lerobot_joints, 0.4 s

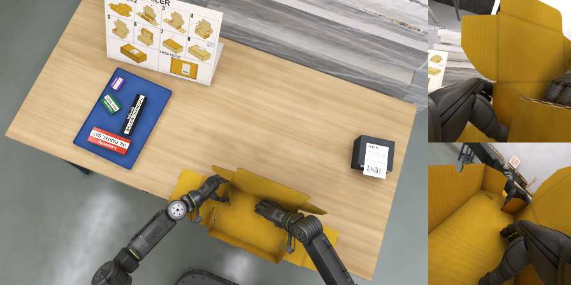R joints 46 30 -61 92 71 -59 -31, 496 -31 813, 2 2 -100, 23 97 3, 81, tips 14 -9 103, 17 89 104, 5 90 105, -11 90 102, -23 88 86. L joints 7 32 -24 94 106 -17 -32, 538 127 835, 32 -78 -53, -87 -2 -50, 70, tips 11 2 104, 18 -80 106, 3 -81 105, -11 -81 102, -23 -82 89. Torso joints 711. Base. Camera 311 114 2165, 26 9 -96, 36 -93 1
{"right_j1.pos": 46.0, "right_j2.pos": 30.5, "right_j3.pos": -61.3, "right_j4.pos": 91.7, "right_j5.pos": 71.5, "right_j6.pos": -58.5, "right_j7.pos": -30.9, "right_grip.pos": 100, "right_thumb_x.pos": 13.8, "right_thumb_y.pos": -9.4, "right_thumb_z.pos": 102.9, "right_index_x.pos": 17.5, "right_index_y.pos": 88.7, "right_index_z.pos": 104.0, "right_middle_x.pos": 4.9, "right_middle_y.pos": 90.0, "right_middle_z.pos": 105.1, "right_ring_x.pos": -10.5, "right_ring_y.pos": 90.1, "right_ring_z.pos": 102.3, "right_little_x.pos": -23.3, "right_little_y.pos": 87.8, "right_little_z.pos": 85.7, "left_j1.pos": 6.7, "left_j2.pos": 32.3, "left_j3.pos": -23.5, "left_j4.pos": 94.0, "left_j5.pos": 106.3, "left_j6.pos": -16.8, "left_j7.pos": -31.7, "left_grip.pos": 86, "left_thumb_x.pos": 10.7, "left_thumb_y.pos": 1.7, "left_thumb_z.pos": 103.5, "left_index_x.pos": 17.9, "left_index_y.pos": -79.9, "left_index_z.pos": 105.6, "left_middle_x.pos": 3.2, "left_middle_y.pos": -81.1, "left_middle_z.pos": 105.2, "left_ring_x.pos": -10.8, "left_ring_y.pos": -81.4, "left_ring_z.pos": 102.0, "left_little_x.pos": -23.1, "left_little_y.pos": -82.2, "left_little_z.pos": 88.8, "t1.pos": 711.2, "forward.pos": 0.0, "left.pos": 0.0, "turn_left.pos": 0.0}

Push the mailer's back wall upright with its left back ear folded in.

{"right_j1.pos": 45.7, "right_j2.pos": 30.0, "right_j3.pos": -61.8, "right_j4.pos": 90.2, "right_j5.pos": 71.5, "right_j6.pos": -58.6, "right_j7.pos": -31.5, "right_grip.pos": 88, "right_thumb_x.pos": 17.4, "right_thumb_y.pos": -7.0, "right_thumb_z.pos": 103.5, "right_index_x.pos": 17.5, "right_index_y.pos": 88.7, "right_index_z.pos": 104.0, "right_middle_x.pos": 4.6, "right_middle_y.pos": 81.2, "right_middle_z.pos": 107.1, "right_ring_x.pos": -10.5, "right_ring_y.pos": 89.7, "right_ring_z.pos": 102.3, "right_little_x.pos": -23.3, "right_little_y.pos": 87.8, "right_little_z.pos": 85.8, "left_j1.pos": 4.0, "left_j2.pos": 24.2, "left_j3.pos": -15.8, "left_j4.pos": 89.6, "left_j5.pos": 110.9, "left_j6.pos": -23.3, "left_j7.pos": -46.7, "left_grip.pos": 81, "left_thumb_x.pos": 6.9, "left_thumb_y.pos": -2.9, "left_thumb_z.pos": 104.6, "left_index_x.pos": 18.0, "left_index_y.pos": -79.1, "left_index_z.pos": 105.7, "left_middle_x.pos": 3.1, "left_middle_y.pos": -81.0, "left_middle_z.pos": 105.1, "left_ring_x.pos": -10.9, "left_ring_y.pos": -81.8, "left_ring_z.pos": 102.1, "left_little_x.pos": -23.1, "left_little_y.pos": -82.2, "left_little_z.pos": 88.9, "t1.pos": 710.3, "forward.pos": 0.0, "left.pos": 0.0, "turn_left.pos": 0.0}
